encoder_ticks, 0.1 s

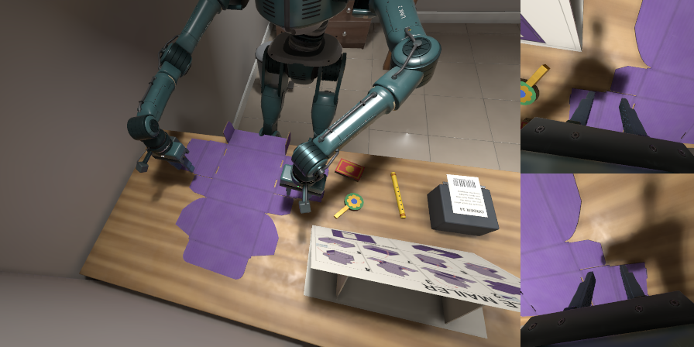R joints 61 23 -46 54 57 -96 17, 598 -238 66, -2 12 -99, 2 -99 -12, 45. L joints 86 23 -103 60 99 -72 37, 584 153 67, -1 -11 -99, 4 -99 11, 45. Torso joints 418. Base. Camera 856 221 726, -40 -27 -88, -33 93 -13
2746,2313,1530,2663,2697,954,2242,45,3026,2315,876,2736,3179,1229,2474,45,418,0,0,2048

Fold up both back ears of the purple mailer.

2761,2242,1505,2546,2667,1020,2219,45,2987,2227,863,2608,3185,1250,2437,45,418,0,0,2048
